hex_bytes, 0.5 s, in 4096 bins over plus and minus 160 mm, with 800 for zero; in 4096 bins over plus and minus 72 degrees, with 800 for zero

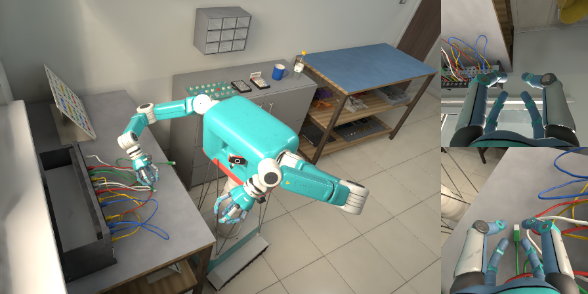R -155 1112 982, 56 69 -45, -82 51 -24, 36, tips 0 -24 123, 25 0 123, 0 25 124, -24 0 123. L 132 839 623, -54 82 -21, 80 42 -42, 36, tips 0 25 123, 25 0 123, 0 -25 123, -25 0 123. Base. Camera 1164, 10 66 75, 99 -14 0

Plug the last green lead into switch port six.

7928A68EE800800800B71800800800800800800800800800800800800800800800800800800B80800800800800800800800800800800800800800800800
